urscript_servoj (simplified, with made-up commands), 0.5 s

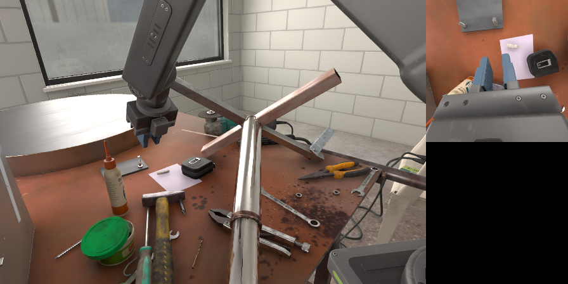R joints -41 42 95 -21 13 29, 474 335 909, 43 27 -86, 53 -85 0, 20. Camera -97 231 1133, 91 -8 -40, -11 -99 -4
servoj([-0.7196, 0.7287, 1.6664, -0.3702, 0.2282, 0.5060])
rq_move(201)

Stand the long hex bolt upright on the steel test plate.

halt
